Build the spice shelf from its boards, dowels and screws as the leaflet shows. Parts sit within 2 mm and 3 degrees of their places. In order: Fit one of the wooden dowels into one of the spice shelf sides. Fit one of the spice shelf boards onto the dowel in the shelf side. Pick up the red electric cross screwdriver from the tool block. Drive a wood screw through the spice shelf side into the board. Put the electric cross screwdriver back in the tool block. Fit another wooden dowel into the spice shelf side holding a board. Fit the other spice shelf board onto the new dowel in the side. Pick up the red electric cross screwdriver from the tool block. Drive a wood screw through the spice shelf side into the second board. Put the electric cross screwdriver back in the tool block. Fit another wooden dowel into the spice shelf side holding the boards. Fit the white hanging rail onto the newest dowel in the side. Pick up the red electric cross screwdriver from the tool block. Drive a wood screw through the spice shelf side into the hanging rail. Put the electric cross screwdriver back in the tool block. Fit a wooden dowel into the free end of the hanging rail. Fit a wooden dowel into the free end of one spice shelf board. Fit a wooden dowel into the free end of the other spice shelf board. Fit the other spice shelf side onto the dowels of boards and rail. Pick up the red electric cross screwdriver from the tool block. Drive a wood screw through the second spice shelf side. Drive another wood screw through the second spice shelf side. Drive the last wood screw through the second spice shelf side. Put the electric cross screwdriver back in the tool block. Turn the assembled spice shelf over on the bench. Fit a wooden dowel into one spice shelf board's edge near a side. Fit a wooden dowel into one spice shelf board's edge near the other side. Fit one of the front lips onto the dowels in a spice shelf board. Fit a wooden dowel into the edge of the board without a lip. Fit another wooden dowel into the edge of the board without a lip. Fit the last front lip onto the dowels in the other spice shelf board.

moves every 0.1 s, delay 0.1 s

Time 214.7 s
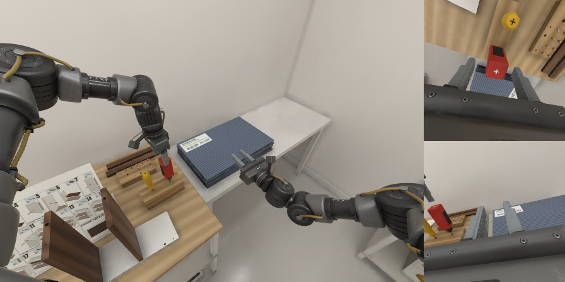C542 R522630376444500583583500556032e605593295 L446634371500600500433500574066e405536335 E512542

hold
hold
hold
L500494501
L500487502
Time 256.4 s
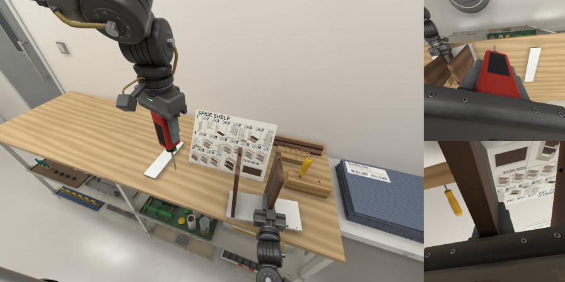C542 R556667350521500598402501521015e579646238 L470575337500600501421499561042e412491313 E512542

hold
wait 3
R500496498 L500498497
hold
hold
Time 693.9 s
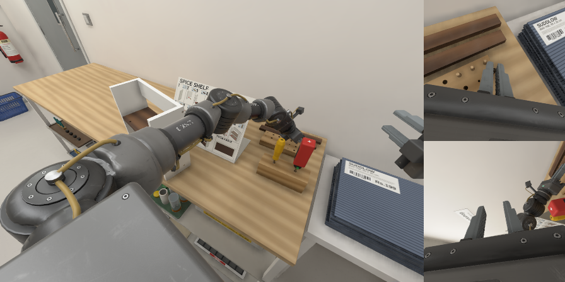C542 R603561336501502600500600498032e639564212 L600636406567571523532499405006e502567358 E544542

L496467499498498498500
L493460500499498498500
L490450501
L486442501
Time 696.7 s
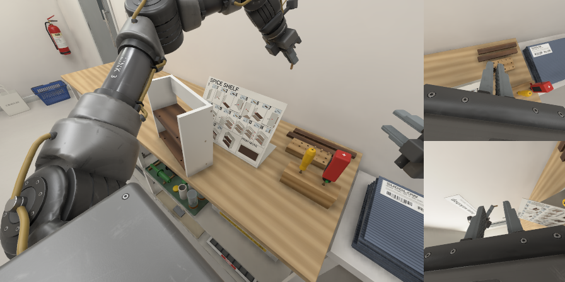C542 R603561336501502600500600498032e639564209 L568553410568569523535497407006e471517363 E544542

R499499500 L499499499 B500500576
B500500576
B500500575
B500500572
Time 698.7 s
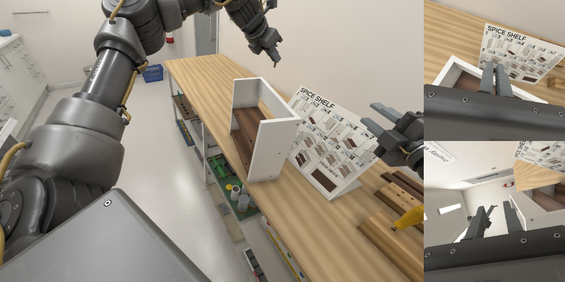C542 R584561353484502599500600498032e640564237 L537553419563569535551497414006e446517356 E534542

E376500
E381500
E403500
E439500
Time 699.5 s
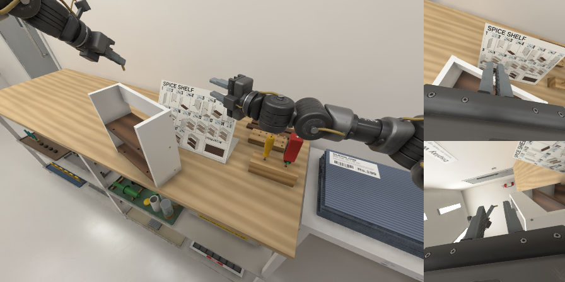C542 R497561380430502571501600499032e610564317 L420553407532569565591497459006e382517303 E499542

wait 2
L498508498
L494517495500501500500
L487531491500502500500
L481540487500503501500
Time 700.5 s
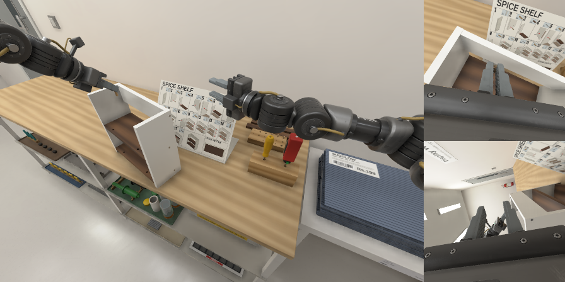C542 R497561380430502571501600499032e610564317 L409576399534570563589498455006e368529297 E499542

L472543479500503501500
L471545479500503501500
L472546480500503501500
L473547480500504500500e484521482
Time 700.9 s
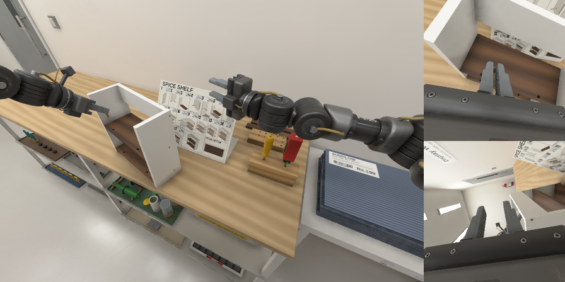C542 R497561380430502571501600499032e610564317 L398593390536570562587499451006e357540288 E499542

L475548482500504500500
L477550483500503500500
L480553485500503501500
L484552489500503501500
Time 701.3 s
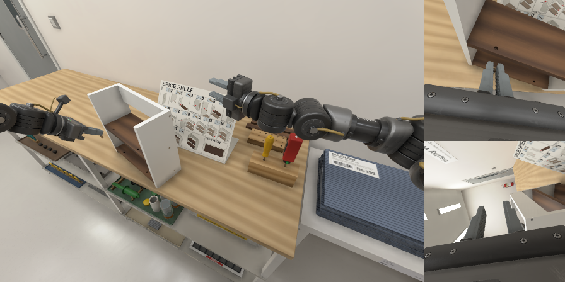C542 R497561380430502571501600499032e610564317 L387616383539571559584499446006e351551281 E499542

L492546496
L501538503500501500500
L511526514500501501500
L518517522
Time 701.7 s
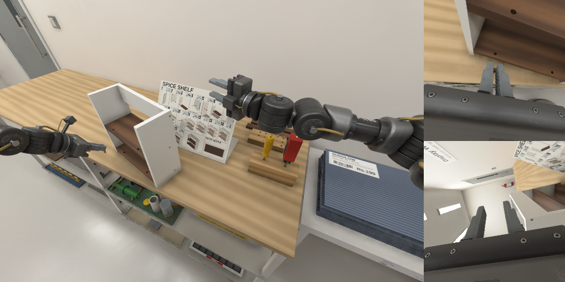C542 R497561380430502571501600499032e610564317 L386631382540571558583499444006e352558282 E499542

L523511527
L522509526
L517506520
L512503513
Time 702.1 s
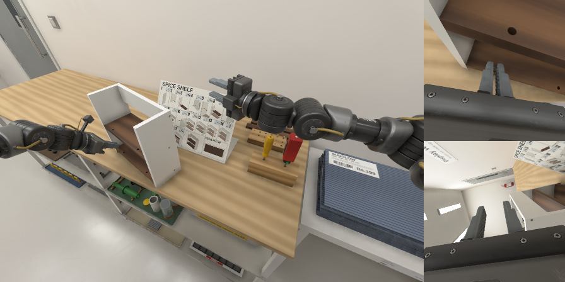C542 R497561380430502571501600499032e609564317 L394636392540571558583500444006e359562292 E499542

L506501506
hold
hold
hold
L499504500
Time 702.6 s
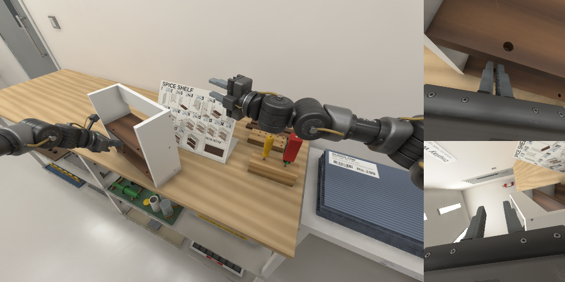C542 R497561380430502571501600499032e610564317 L396637395539571558583500444006e363563296 E499542

L499509501
L499513501
L499513500
L498512500
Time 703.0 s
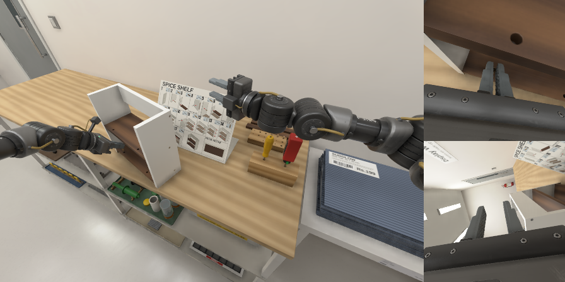C542 R497561380430502571501600499032e610564317 L396641395539571558583500444006e363565297 E499542

L499510499
L500509500
L500508500
L499510500
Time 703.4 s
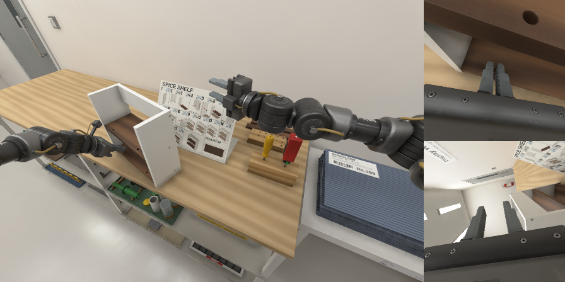C542 R497561380430502571501600499032e609564318 L396644396540571558583500444006e364567297 E499542

L499512500
L499511501
L499510501
hold
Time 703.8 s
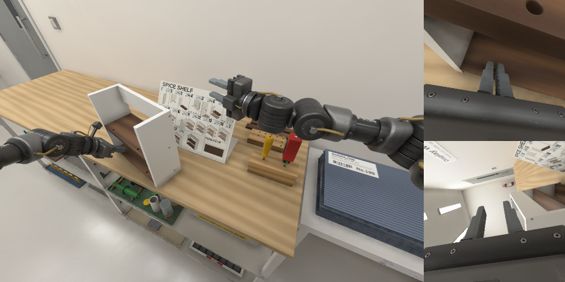C542 R497561380430501571501600499032e609564318 L395645396540570559583500444006e364569298 E499542

hold
L499511500
L499513500
L499515500
L499517500
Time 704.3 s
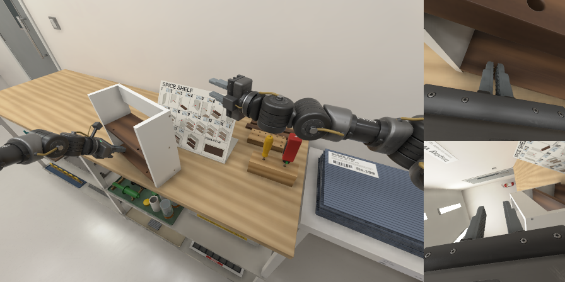C542 R497561380430501571501600499032e609564318 L395646396540570560583501444006e364569298 E499542

L499517501
L499517500
hold
hold
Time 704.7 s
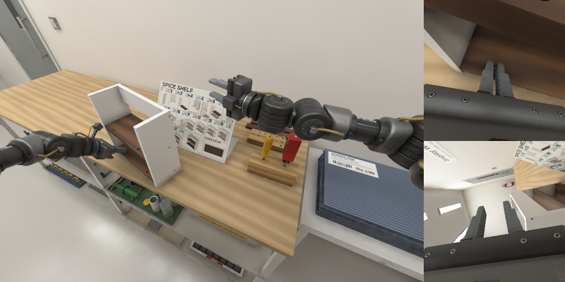C542 R497561380430501571501600499032e609564318 L395646396540569560583501444007e364570298 E499542

hold
L499513500
L499511500
L499508500
L500505499e501495502
L500503499
L500502499499500501516
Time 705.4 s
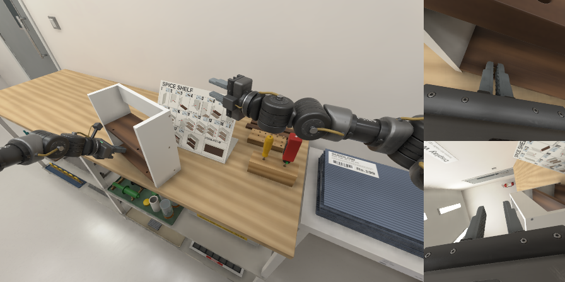C542 R497561380430502571501600499032e609564318 L396646395540570559583500444006e364568297 E499542

hold
hold
hold
hold
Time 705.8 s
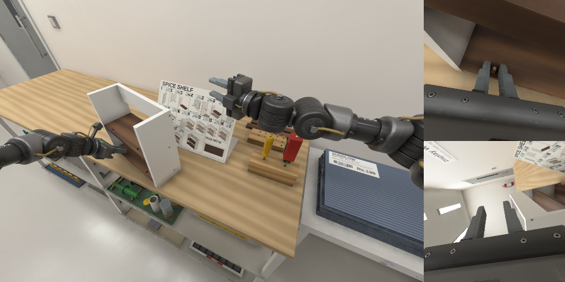C542 R497561380430502571501600499032e610564317 L396646395539571559583500444022e365568297 E499542

L500499500
hold
L499497498
L497494494
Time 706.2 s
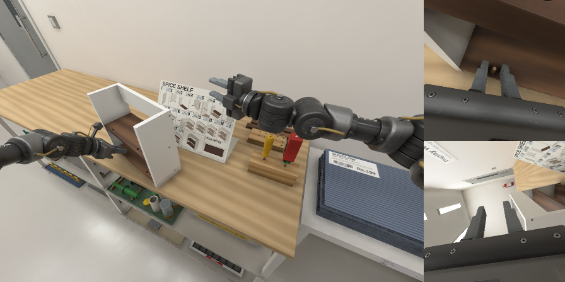C542 R497561380430502571501600499032e610564317 L396646395539571559583500444022e365568297 E499542

L493488489
L488484483
L481482475
L475484468
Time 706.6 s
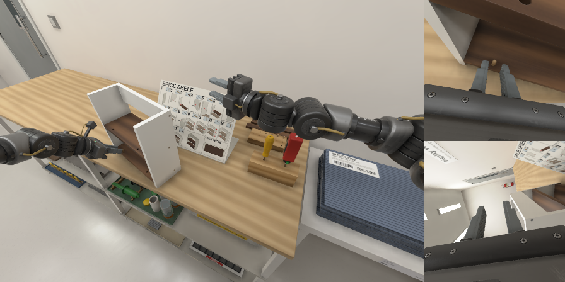C542 R497561380430502571501600499032e610564317 L392641390539571559583501444022e360564293 E499542

L473483466
L476481470
L488468485
L501456499
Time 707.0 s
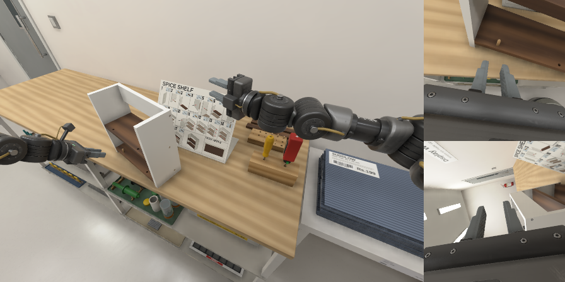C542 R497561380430502571501600499032e610564318 L382631377539571559583501444022e350558278 E499542

L511448510
L515446514e505473508
L517443517
L516440518
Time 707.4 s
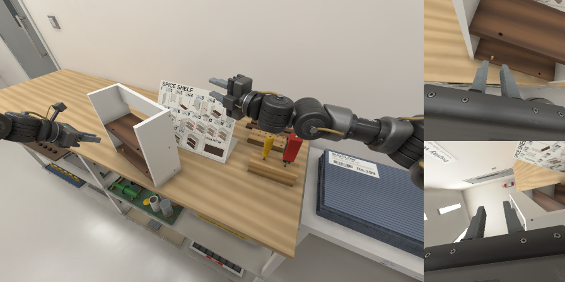C542 R497561380430502571501600499032e609564317 L386613381539571559583501444022e349551278 E499542

L516441517
L516442517
L517442517
L517441517
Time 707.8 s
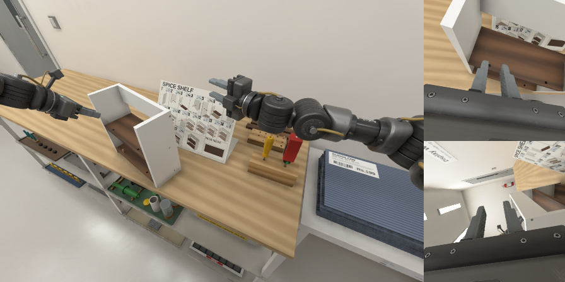C542 R497561380430502571501600499032e610564317 L393589388539571559583500444022e354540284 E499542

L516444516
L515448515
L511460512
L507472508
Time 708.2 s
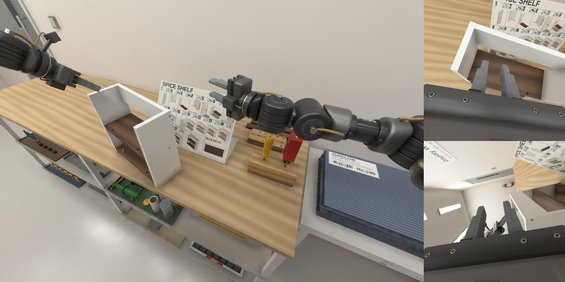C542 R497561380430502571501600499032e609564317 L399565395540571558583500444022e365526292 E499542

L503486504
L501495501
hold
hold
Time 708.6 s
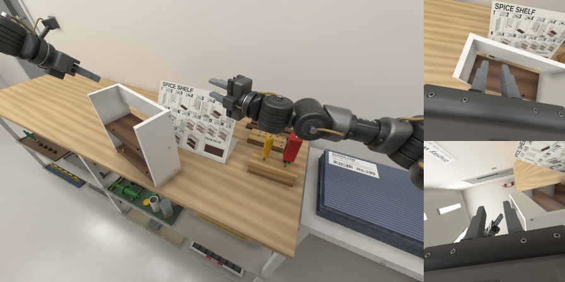C542 R497561380430502571501600499032e610564317 L400562396539571559583500444022e367524293 E499542

hold
B500500498
B500500490
B500500479
R502500500 L502499501 B500500467
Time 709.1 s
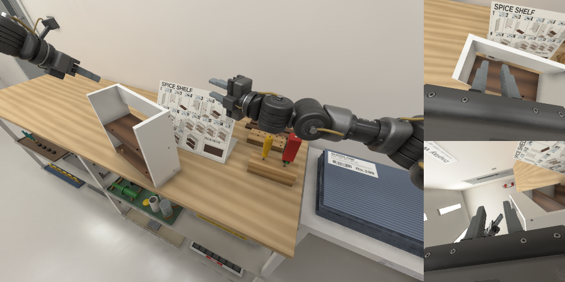C542 R497561380430502571501600499032e611564316 L400562396539571559583500444022e368524295 E499542

L504499501 B500500458
R504500500 B500500448
B500500441
L501500500 B500500434
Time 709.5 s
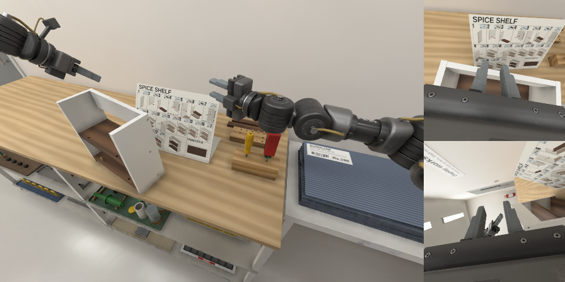C542 R497562380430502571501600499032e610564317 L400562396539571559583500444022e367524293 E499542

L501500500 B500500428
R501500500 B500500424
R502500500 L502499500 B500500422
B500500420
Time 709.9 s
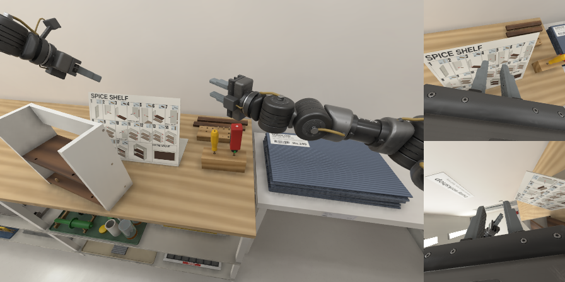C542 R497562380430502571501600499032e613564313 L401562396539571559583500444022e370524298 E499542

B500500422
B500500425
B500500429
B500500435
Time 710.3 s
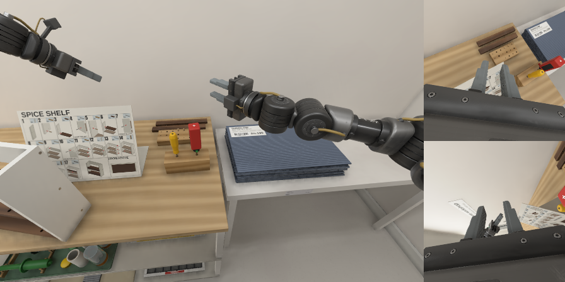C542 R497562380430502571501600499032e610564317 L401562396539571558583500444022e367524294 E499542

B500500441
L499500499 B500500449
B500500458
R498500499 L498500499 B500500469
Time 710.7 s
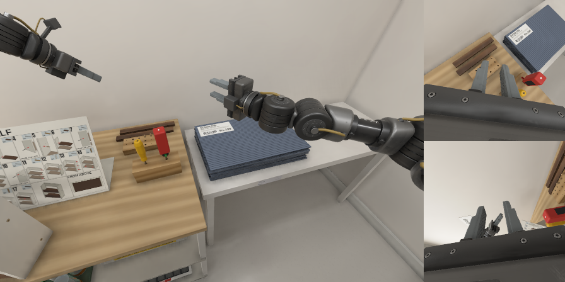C542 R497562380430502571501600499032e611564315 L401562396539571558583501444022e368524295 E499542

L497500499 B500500480
L497500499 B500500491
R497499500 L497500498
hold
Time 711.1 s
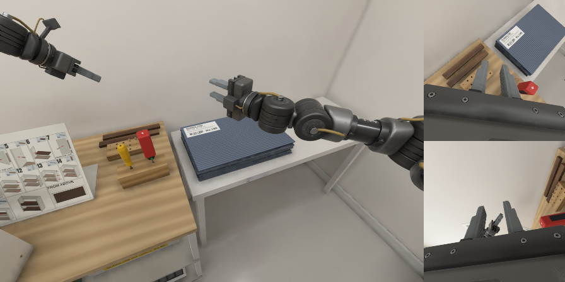C542 R497562380430502571501600499032e610564317 L400562396539571559583501444022e367524293 E499542

hold
hold
hold
L500507502500498500500
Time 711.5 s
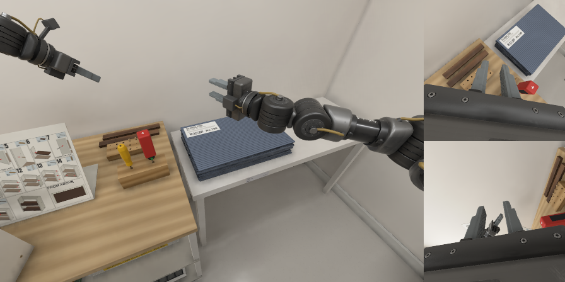C542 R497561380430502571501600499032e610564317 L400562396539571559583500444022e367524293 E499542

L498517505499496500500
L497533510499493500500
L497545515499490501500
L496557517499487501500
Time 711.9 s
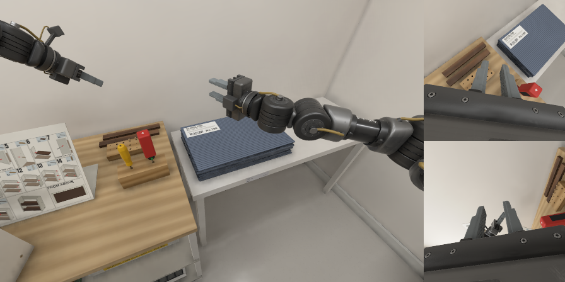C542 R497561380430502571501600499032e610564318 L400568398536571560586500448022e367527295 E499542

L496561518499485500500
L496563516500485500500
L496560515500486500500
L495559514500486500500
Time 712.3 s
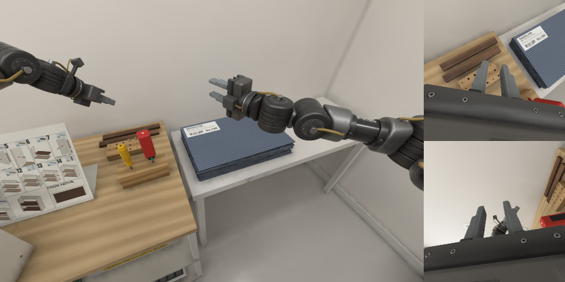C542 R497561380430502571501600499032e610564317 L398596406522573565595500468022e368543301 E499542

L495559514501486500500
L496561514501485500500e514533514
L496563513502485500500e517535515
L496559513502486500500
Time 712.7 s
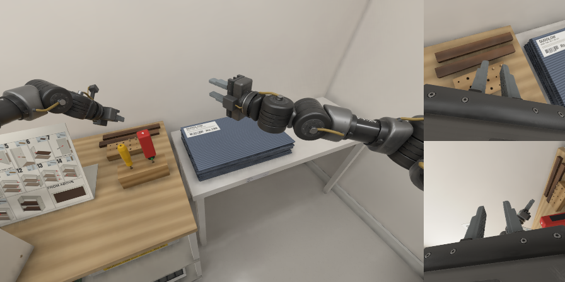C542 R497561380430502571501600499032e610564317 L396620412509572568599500487022e374556307 E499542

L496554510502487500500
L497540508502490500500
L499526505501494500500
L500511502501497500500
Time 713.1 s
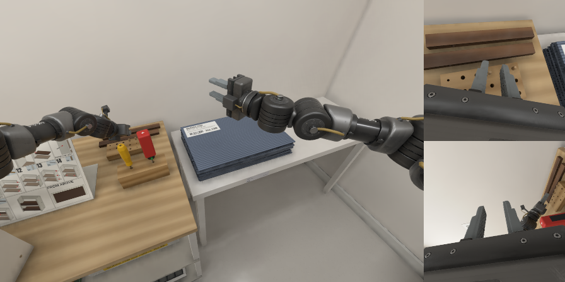C542 R497561380430502571501600499032e610564317 L395638415499571570600500502022e379566310 E499542

L500504500
hold
hold
hold
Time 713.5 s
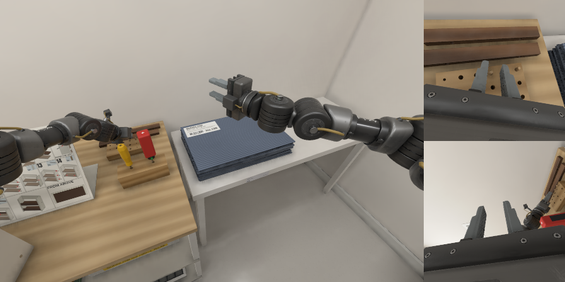C542 R497561380430502571501600499032e610564317 L395642416497571571600499505022e381568311 E499542

hold
hold
L501499500
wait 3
L500502500
L499506500
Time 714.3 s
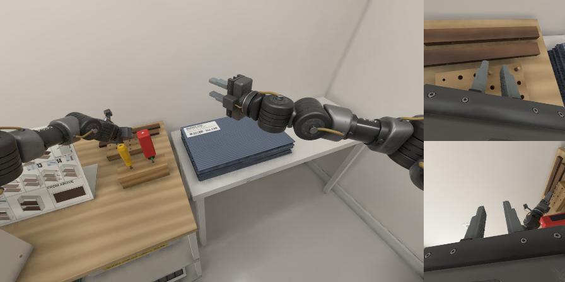C542 R497561380430502571501600499032e610564317 L395641416497571571600500505022e381568311 E499542

L499511500
L498514500
L499512500
L499508500
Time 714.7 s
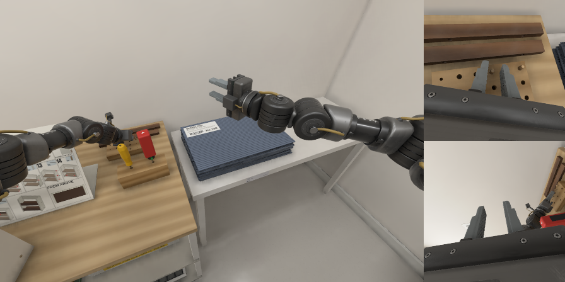C542 R497561380430502571501600499032e610564317 L394646416497571571600500505022e382571311 E499542

L500504500
hold
hold
L500500500500500501478
hold
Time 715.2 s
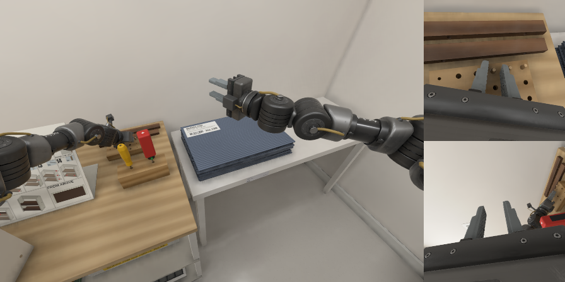C542 R497561380430502571501600499032e610564317 L394648416497571571600500505022e383572311 E499542

hold
hold
hold
hold
L501496500
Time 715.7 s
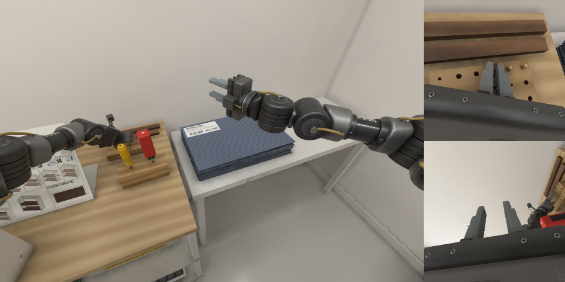C542 R497561380430502571501600499032e610564317 L394648416496571571600500505006e383572311 E499542

L501492500
L500484499
L500475499
L499459497
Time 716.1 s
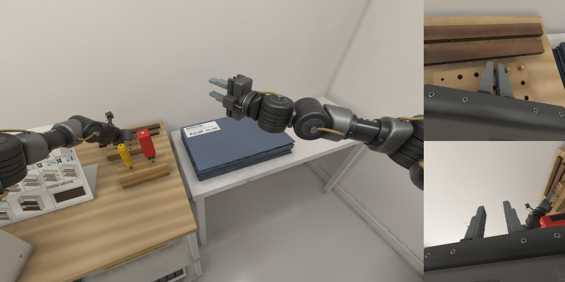C542 R497561380430502571501600499032e610564317 L395642416496570571600500505006e381569311 E499542

L500446493
L500438487
L501436481e479461486
L500436476e479459482
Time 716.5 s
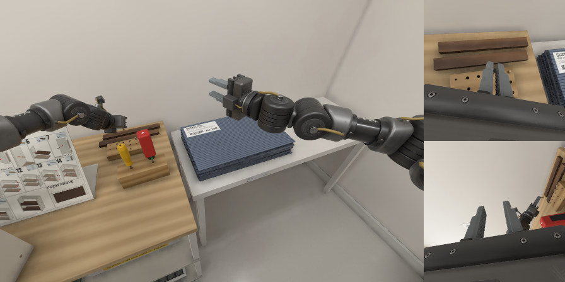C542 R497561380430502571501600499032e610564317 L395619411496570571600500505006e373555306 E499542

L500437471
L501440467
L501441464
L501440462
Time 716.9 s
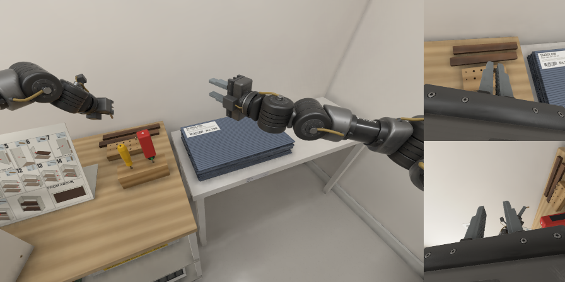C542 R497561380430502571501600499032e610564317 L395594399496570571600500505006e365541297 E499542

L500439461
L501440464
L501443469e496469482
L501456479e500474488
